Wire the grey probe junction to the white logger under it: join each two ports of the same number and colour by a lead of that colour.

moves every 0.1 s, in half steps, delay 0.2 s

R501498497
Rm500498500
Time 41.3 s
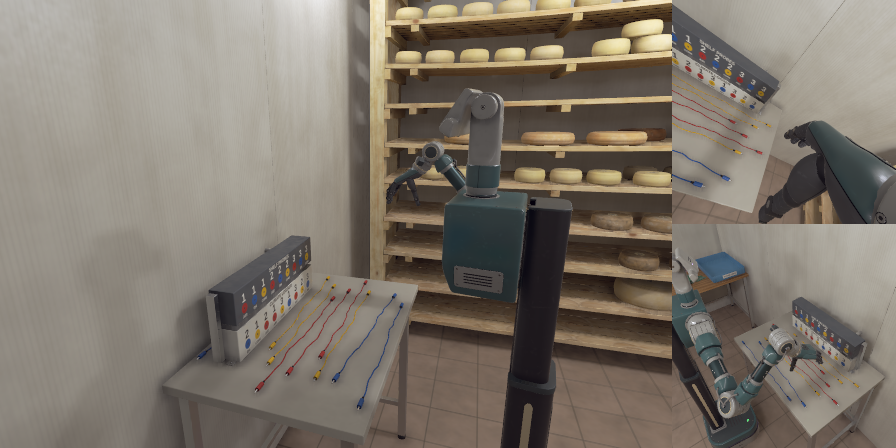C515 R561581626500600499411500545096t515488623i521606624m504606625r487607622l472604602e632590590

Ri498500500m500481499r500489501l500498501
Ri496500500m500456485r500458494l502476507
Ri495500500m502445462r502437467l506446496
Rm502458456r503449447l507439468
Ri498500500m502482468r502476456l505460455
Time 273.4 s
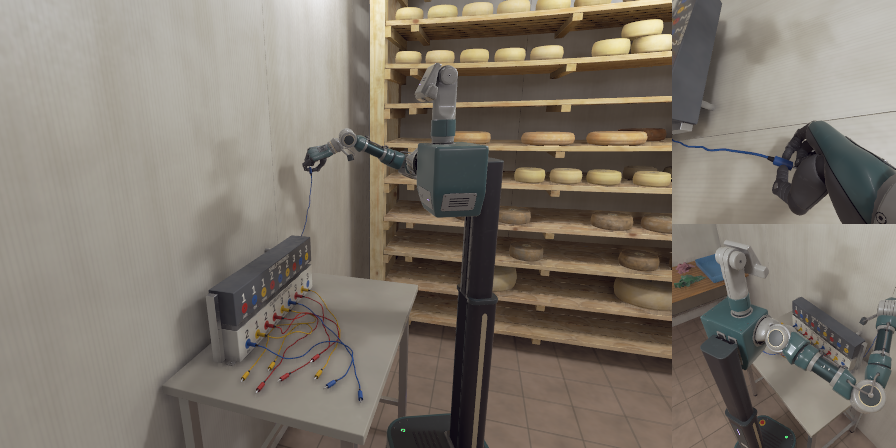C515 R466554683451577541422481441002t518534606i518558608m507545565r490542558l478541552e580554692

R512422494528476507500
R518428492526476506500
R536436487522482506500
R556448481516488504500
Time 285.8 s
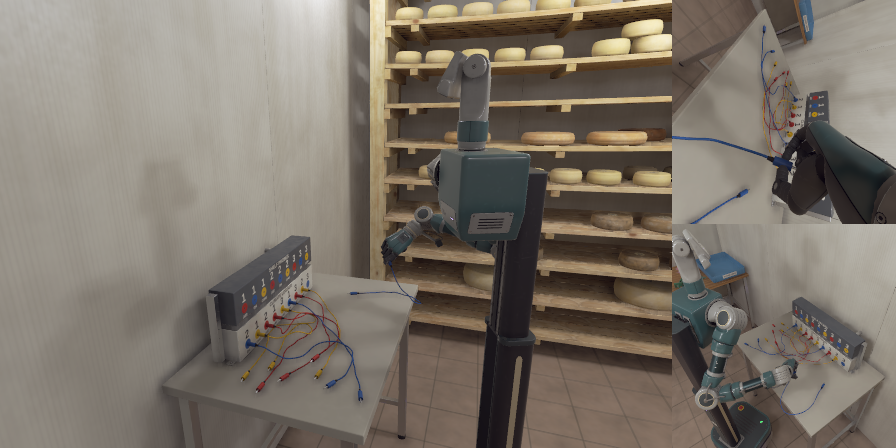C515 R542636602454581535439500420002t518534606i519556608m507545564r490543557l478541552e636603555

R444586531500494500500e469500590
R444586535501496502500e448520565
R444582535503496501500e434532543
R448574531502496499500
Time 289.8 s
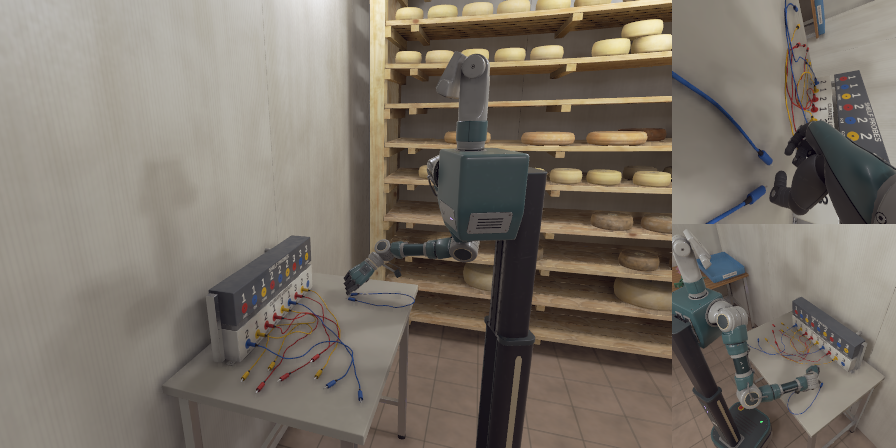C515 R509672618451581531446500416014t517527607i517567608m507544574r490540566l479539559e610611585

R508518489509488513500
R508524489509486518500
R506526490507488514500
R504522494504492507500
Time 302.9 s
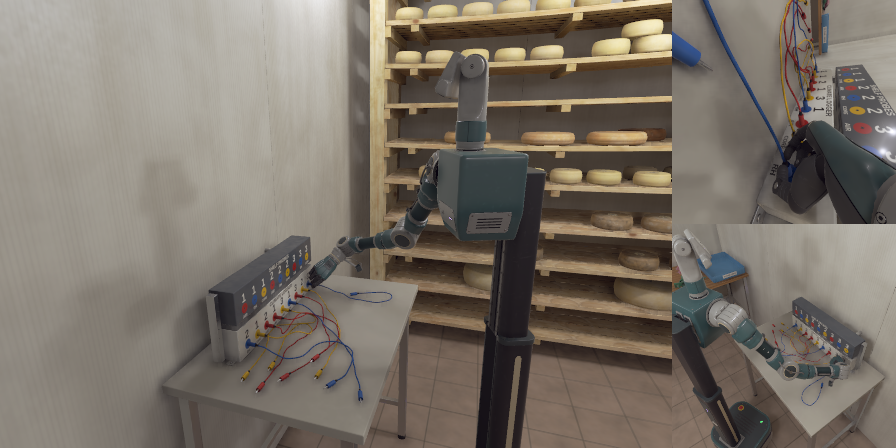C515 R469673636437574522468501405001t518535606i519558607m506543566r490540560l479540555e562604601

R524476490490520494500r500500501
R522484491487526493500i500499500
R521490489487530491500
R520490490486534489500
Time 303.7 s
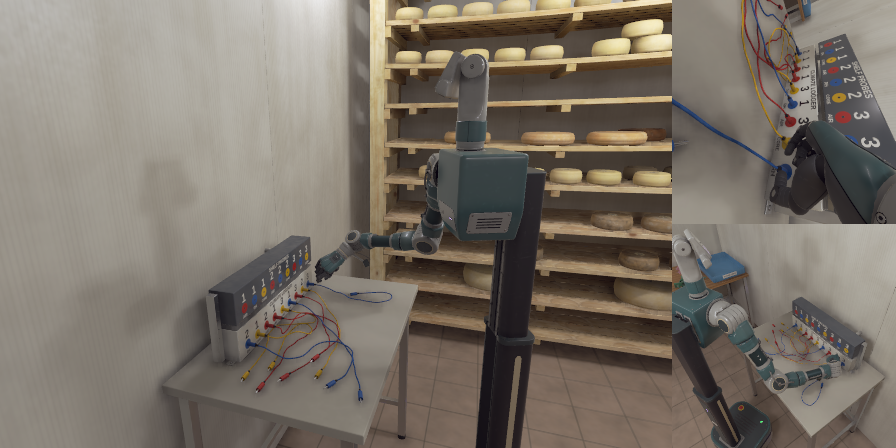C515 R479666633453583529440493420013t517527606i517567608m506543574r490540566l478539560e581608599

R522492491486534489500
R521490494486534489500
R523488493486534489500
R525488492484534490500
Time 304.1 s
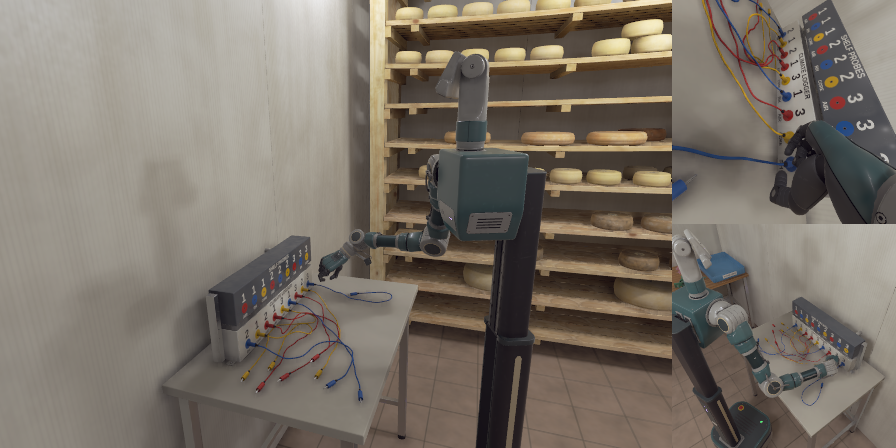C515 R484666632465589529424491436013t517527606i517567608m506543574r490540566l478539560e587610596

R528488493484534490500
R527484495486534489500
R527482495486534489500
R529484494486534489500
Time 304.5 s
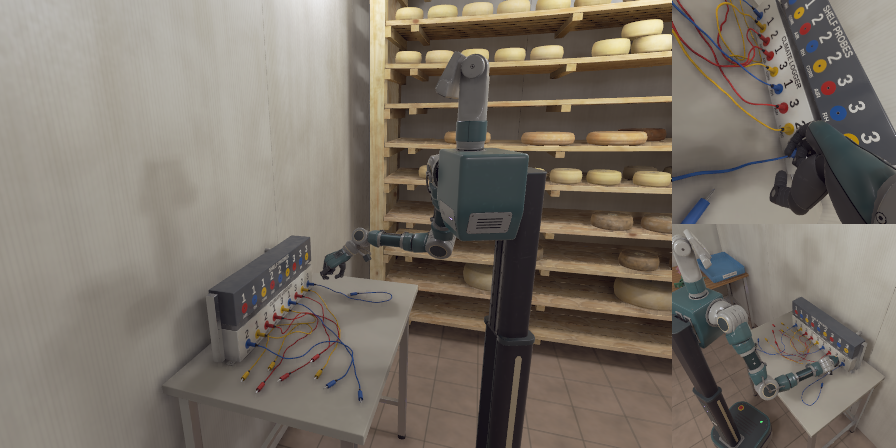C515 R490663631480595525408492461013t517527606i517567608m506543574r490540566l478539560e592611594

R529484494486534489500
R527486495485534492500
R525494496484534495500
R525504496484534499500
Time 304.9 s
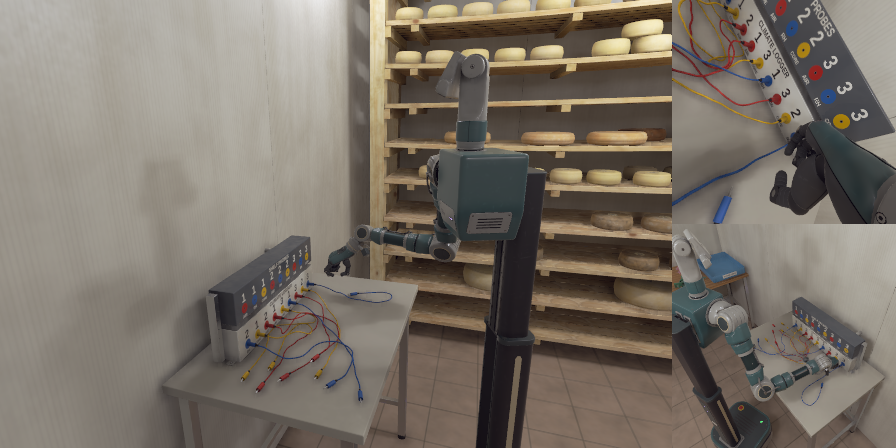C515 R496660630494598519401496485013t517527606i517567608m506543574r490540566l478539560e594613590

R523514497486534503500
R521522496486534507500e500520453
R521526496485532510500
R521528496486532512500
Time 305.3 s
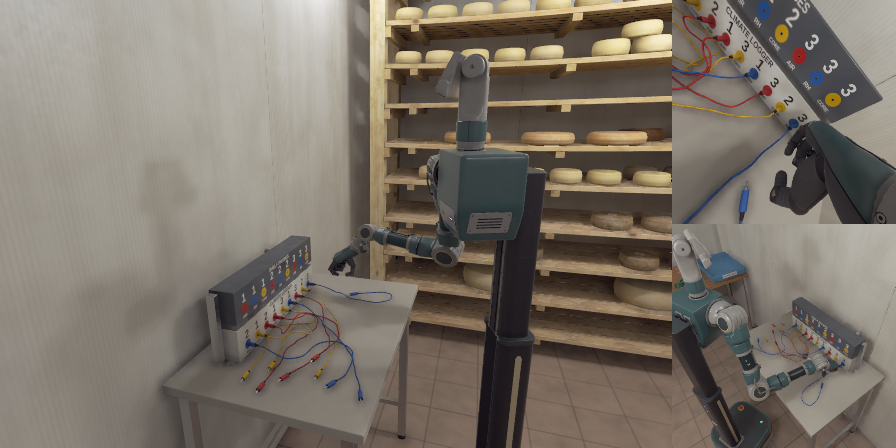C515 R501661630498600508401497511013t517527606i517567608m506543574r490540566l478539560e596615584

R520526499488534511500e507510461
R519524497485534510500e515504477
R516518496485534510500e525496492
R516516496485534510500e529494499
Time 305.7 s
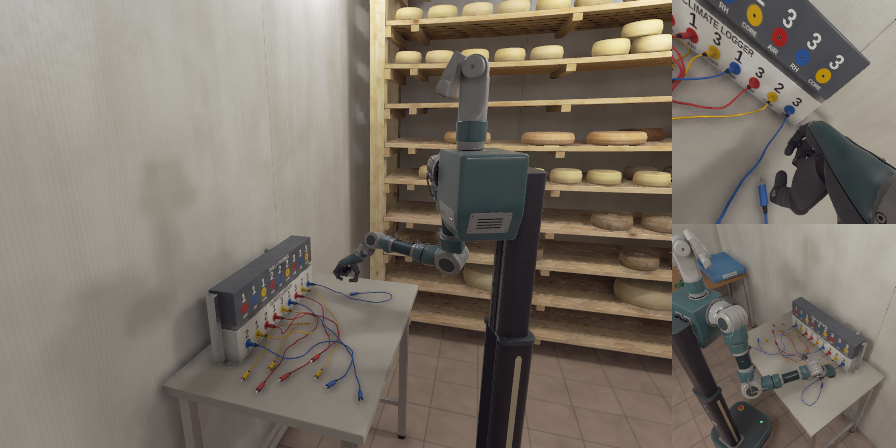C515 R505667629491600499407492535013t517527606i517567608m506543574r490540566l478539560e597619573

R513514495486534512500e526494498
R513512495486534512500e525496496
R512512496486534512500e520496494
R513512498485534510500e517498494
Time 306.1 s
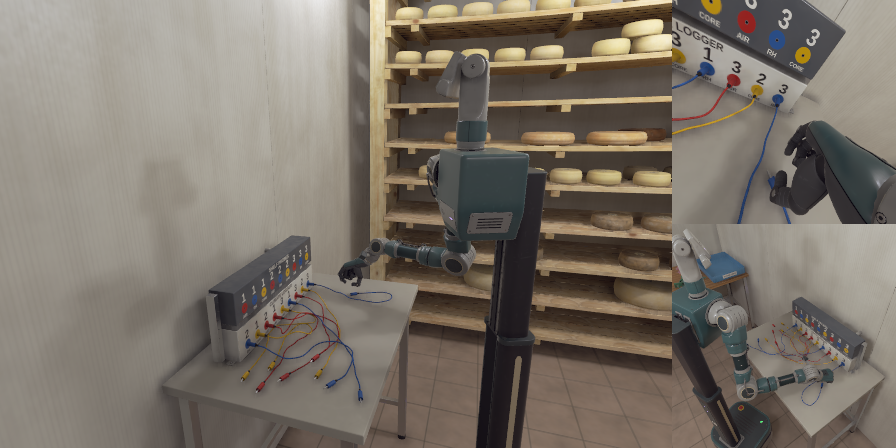C515 R507670628484598492417491555013t517527606i517567608m506543574r490540566l478539560e602618572

R512512496485534510500e513498491
R513512495486534512500e513498486
R513512495486534512500e511500486
R513512495485532510500e508502485
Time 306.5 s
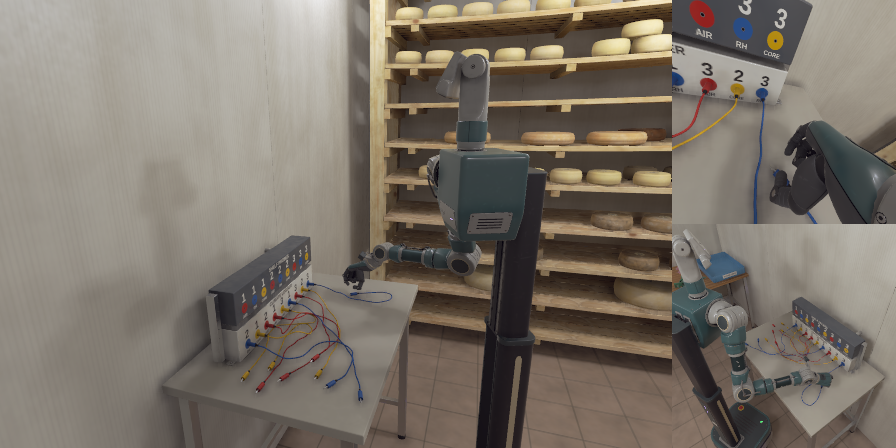C515 R510673628472595486436493577013t517527606i517567608m506543574r490540566l478539560e606618570

R512512496487532509500e503504483
R512510496488530508500e499504480
R508508498490522507500e499502485
R505504497494514505500e498500492
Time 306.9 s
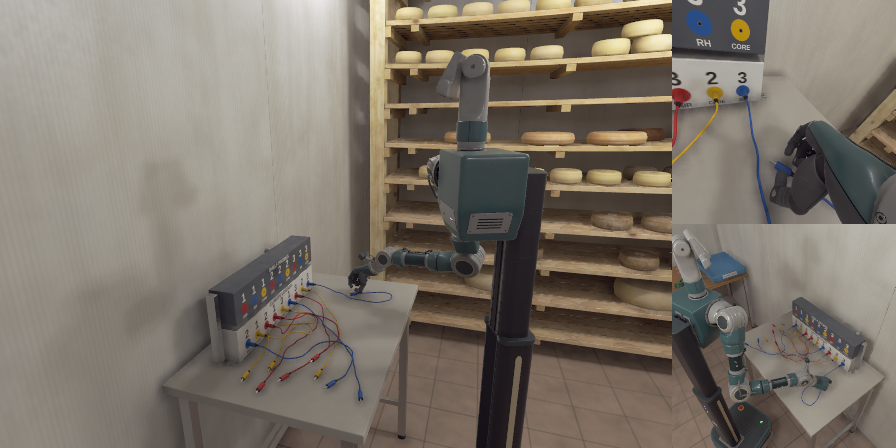C515 R512675627461591484457497590013t517527606i517567608m506543574r490540566l478539560e608618566

R502502499497508504500e502498504
hold
hold
hold
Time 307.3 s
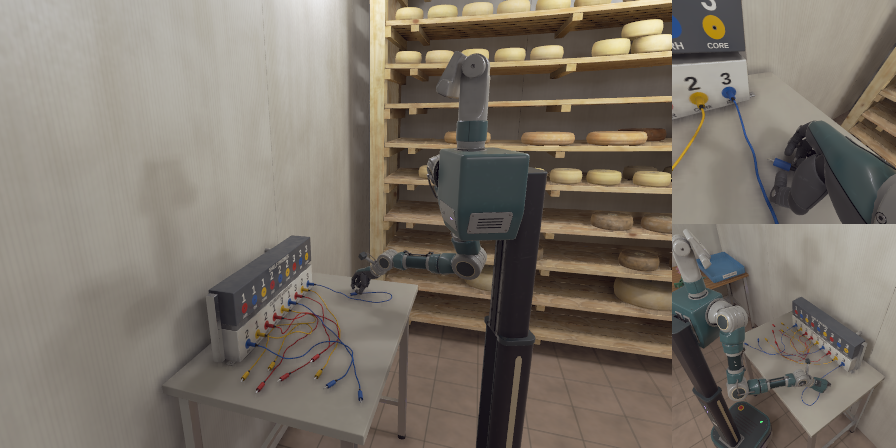C515 R513676627456588485468500595013t517527606i517567608m506543574r490540566l478539560e608618563

hold
hold
hold
R500500500
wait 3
Re505496513
Re507494519
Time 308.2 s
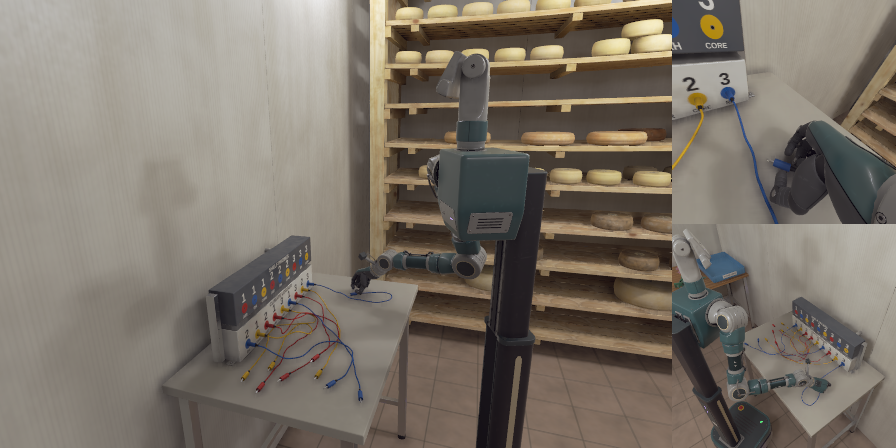C515 R513677627456588485468500595013t517527606i517567608m506543574r490540566l478539560e608618564

hold
hold
hold
R500504500
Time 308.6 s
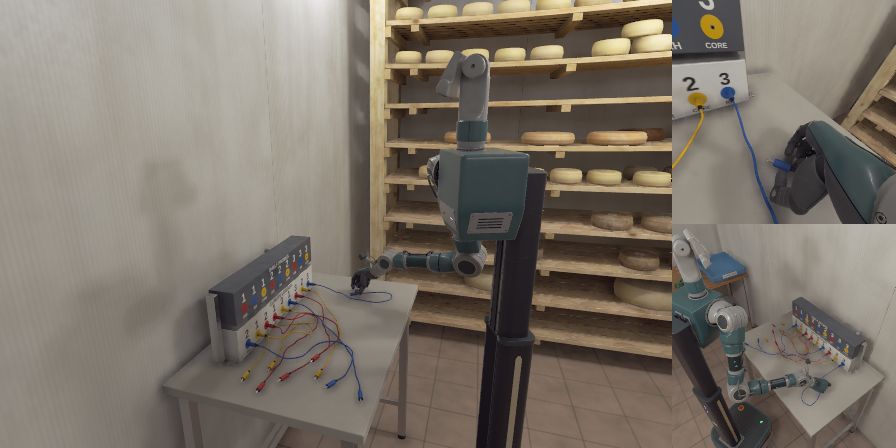C515 R513677627456588485468500595013t517527606i517567608m506543574r490540566l478539560e609617566

R498514505
R499522507
R498526505
R501524502
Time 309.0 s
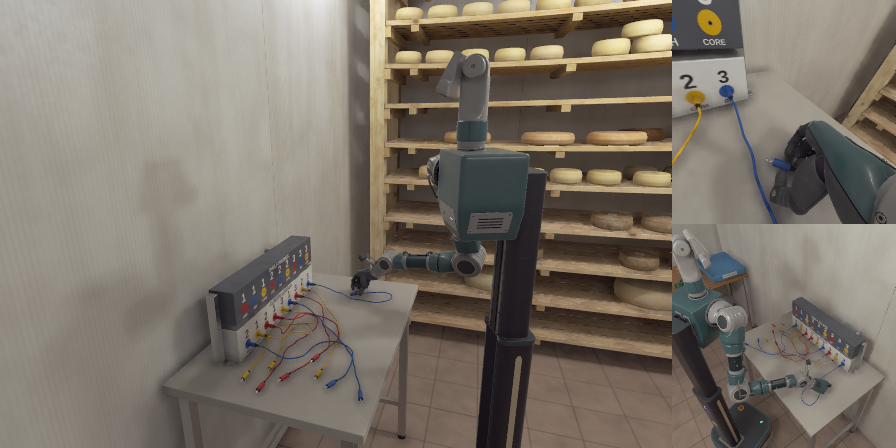C515 R513679628456588485468500595013t517527606i517567608m506543574r490540566l478539560e609617566

R500516500
R501508497t500505500i500495500
hold
R501504497t500504501
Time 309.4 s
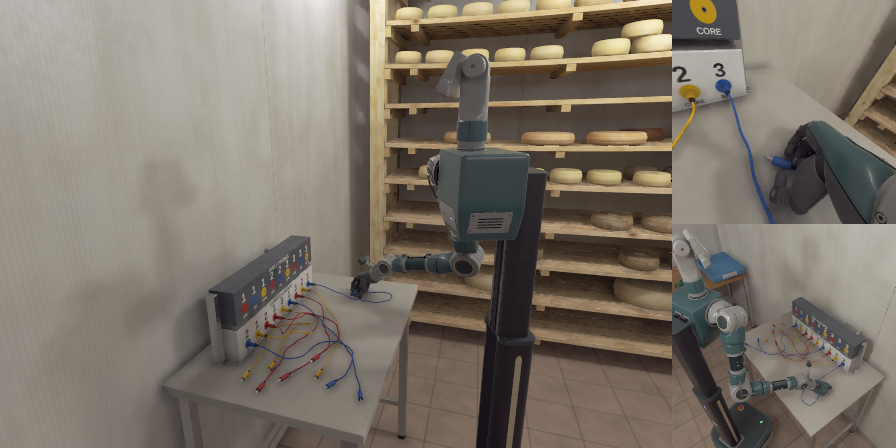C515 R512682629455588485468500595013t518527606i517566607m506543574r490540566l478539560e607618567

Rt499502501i500496501
Ri500496500
R500502496t499502500i500495500
Rt499503500i500495500
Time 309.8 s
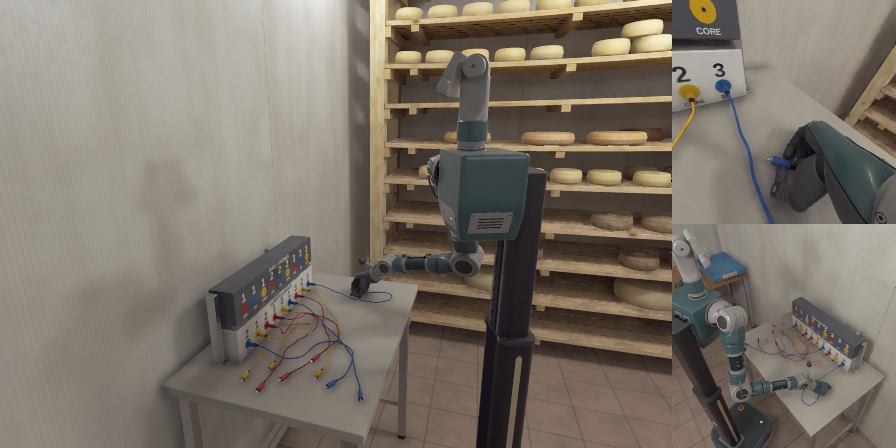C515 R512682629455588485468500595006t518532606i518561608m506543574r490540566l478539560e607618567

R501502497t499503500i500495500
Rt500500499i500499499
Rt500503498i501497498m500500498r500501498l501500499
Rt500506497i501494496m500500497r500500497l501500497
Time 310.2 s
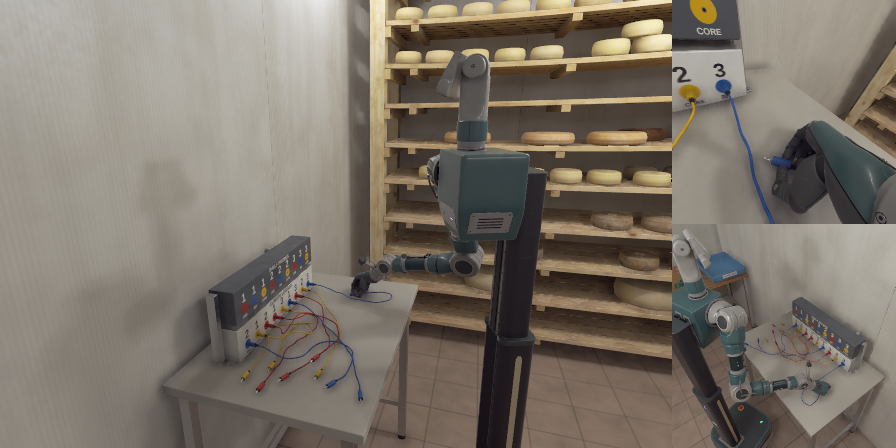C515 R512682629455588485468500595002t518533607i518557608m506543574r490540566l478539560e607618567

Rt500507497m500500497
Rt500507497i501493497m500500497r500500497l501500497
R501500497m500500497r500500497l501500497
Rm500500497
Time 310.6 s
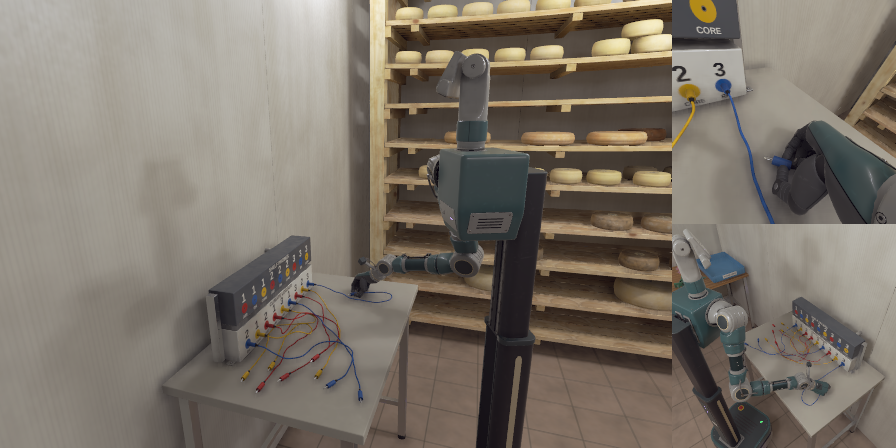C515 R512682629456588485468500595001t518534605i519557607m506543572r491540563l479539557e607618567

Rm500500497r499500497l500500498
Rm500500497l500500498
R504496498m500500497r500501497l500500498
R509490500m500500497r500501498l500501498
R512478501500502500500t501505498i501494497m500500497r500501498
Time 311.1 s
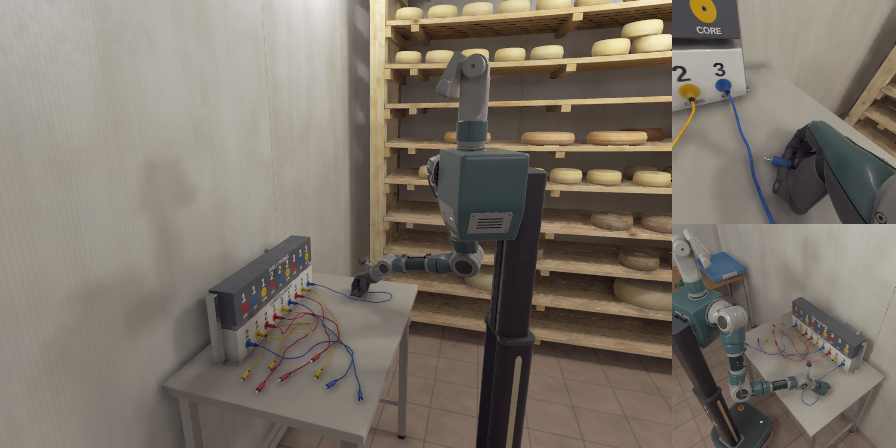C515 R513682629456588485468500595001t518535606i519557607m506543567r490540559l479539554e607618567

R516462501500504500500t501503499i501496498m500501498r499501499
R507448492497510499500t501502499r500502499l500501500e521494501
R492438479494518501500t500502499i501497499m500501501r500502500e510496502
R469430471489526501500t500503498e492502502
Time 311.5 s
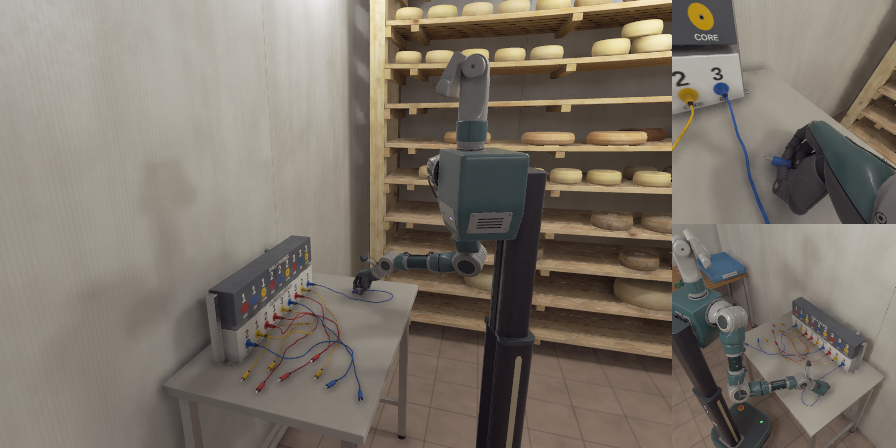C515 R515678629456588485470501595001t518534606i518557608m506544564r490541557l479540552e610617566

R451424466487530500500t500503499e471508510
R436422463487532500500i500496498e455510525
R432422463487534500500t500504498i500495497e442508541
R430424464487534500500i501494497m500500499e424510536
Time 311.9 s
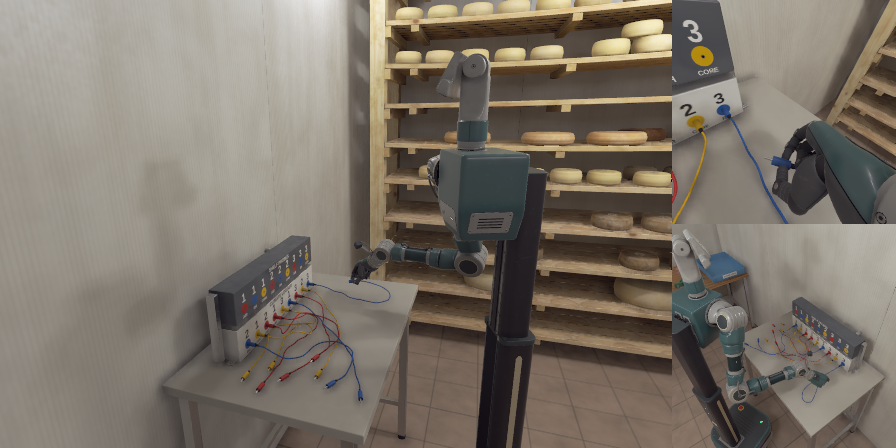C515 R511666625453588487484506598002t518534606i519557608m506544564r490543557l478541552e609617566

R429424467487534500500t500506497r499500499l500501499e403516512
R430436473487534500500t501507497i501493497e388516492
R431456484488532499500t501506498i501494497m500501499e389508494
R436480499490526498500t501503499i501497498e407498507
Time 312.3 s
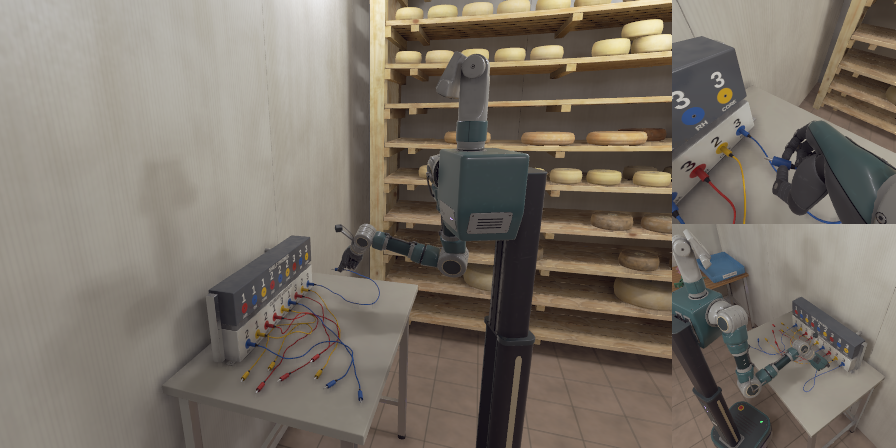C515 R497650619450586491508515599002t518534606i519557608m506545564r490543557l478541552e594620571

R445496510493518499500i501497498e426494513
R459504512496510500500m500499501r500500501l501499501
R473504509m500499502
R487500505
